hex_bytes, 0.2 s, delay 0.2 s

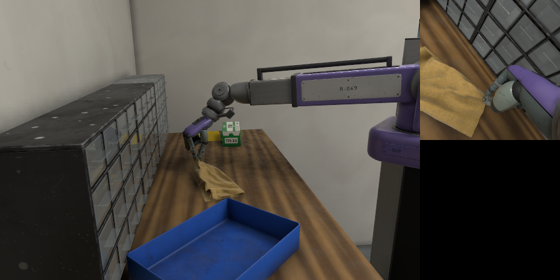R -60 356 1051, -2 100 -1, -93 -2 -36, 0, tips 15 39 122, 17 52 120, 7 33 70, -8 29 64, -17 31 57. Camera 423, -1 28 96, 100 3 0

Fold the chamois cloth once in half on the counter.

82F7547928607F67A2FFA800800800800800800800800800800800800800800800
